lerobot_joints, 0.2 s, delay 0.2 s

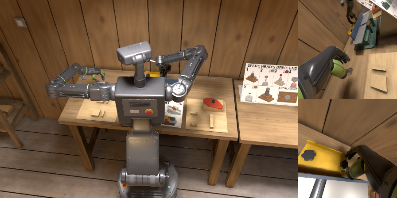R joints 108 29 -121 111 62 -73 110, 492 -122 152, -6 1 -100, 94 -35 -6, 47, tips 15 16 124, 23 78 125, 6 78 126, -10 40 65, -21 38 58. L joints 74 91 -87 104 137 -48 -71, 401 351 168, 13 -23 -97, -48 84 -26, 24, tips 15 -27 124, 21 -66 126, 5 -66 125, -13 -67 121, -27 -68 110. Torso joints 467. Base. Camera -1079 -141 1501, 69 6 -72, 5 -100 -3
{"right_j1.pos": 107.8, "right_j2.pos": 28.8, "right_j3.pos": -120.6, "right_j4.pos": 111.2, "right_j5.pos": 62.5, "right_j6.pos": -73.0, "right_j7.pos": 109.9, "right_grip.pos": 49, "right_thumb_x.pos": 15.1, "right_thumb_y.pos": 15.5, "right_thumb_z.pos": 124.2, "right_index_x.pos": 23.4, "right_index_y.pos": 78.1, "right_index_z.pos": 125.5, "right_middle_x.pos": 6.4, "right_middle_y.pos": 77.9, "right_middle_z.pos": 125.6, "right_ring_x.pos": -9.9, "right_ring_y.pos": 40.0, "right_ring_z.pos": 65.3, "right_little_x.pos": -21.1, "right_little_y.pos": 38.0, "right_little_z.pos": 57.9, "left_j1.pos": 73.6, "left_j2.pos": 90.8, "left_j3.pos": -86.7, "left_j4.pos": 104.1, "left_j5.pos": 137.0, "left_j6.pos": -48.4, "left_j7.pos": -71.4, "left_grip.pos": 25, "left_thumb_x.pos": 15.2, "left_thumb_y.pos": -27.1, "left_thumb_z.pos": 123.8, "left_index_x.pos": 20.9, "left_index_y.pos": -66.2, "left_index_z.pos": 125.7, "left_middle_x.pos": 4.5, "left_middle_y.pos": -65.8, "left_middle_z.pos": 124.8, "left_ring_x.pos": -12.7, "left_ring_y.pos": -66.7, "left_ring_z.pos": 121.3, "left_little_x.pos": -27.3, "left_little_y.pos": -68.4, "left_little_z.pos": 109.5, "t1.pos": 466.8, "forward.pos": 0.0, "left.pos": 0.0, "turn_left.pos": 0.0}

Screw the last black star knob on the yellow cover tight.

{"right_j1.pos": 111.4, "right_j2.pos": 39.1, "right_j3.pos": -126.8, "right_j4.pos": 111.4, "right_j5.pos": 65.6, "right_j6.pos": -40.6, "right_j7.pos": 59.9, "right_grip.pos": 49, "right_thumb_x.pos": 15.2, "right_thumb_y.pos": 15.2, "right_thumb_z.pos": 124.2, "right_index_x.pos": 23.9, "right_index_y.pos": 78.6, "right_index_z.pos": 125.5, "right_middle_x.pos": 6.4, "right_middle_y.pos": 78.6, "right_middle_z.pos": 125.6, "right_ring_x.pos": -10.0, "right_ring_y.pos": 40.0, "right_ring_z.pos": 65.5, "right_little_x.pos": -21.1, "right_little_y.pos": 39.0, "right_little_z.pos": 58.6, "left_j1.pos": 73.6, "left_j2.pos": 90.7, "left_j3.pos": -86.8, "left_j4.pos": 103.8, "left_j5.pos": 137.2, "left_j6.pos": -48.4, "left_j7.pos": -71.7, "left_grip.pos": 25, "left_thumb_x.pos": 15.2, "left_thumb_y.pos": -27.2, "left_thumb_z.pos": 123.8, "left_index_x.pos": 20.9, "left_index_y.pos": -66.1, "left_index_z.pos": 125.7, "left_middle_x.pos": 4.5, "left_middle_y.pos": -65.9, "left_middle_z.pos": 124.8, "left_ring_x.pos": -12.8, "left_ring_y.pos": -66.3, "left_ring_z.pos": 121.2, "left_little_x.pos": -27.4, "left_little_y.pos": -68.5, "left_little_z.pos": 109.5, "t1.pos": 467.7, "forward.pos": 0.0, "left.pos": 0.0, "turn_left.pos": 0.0}
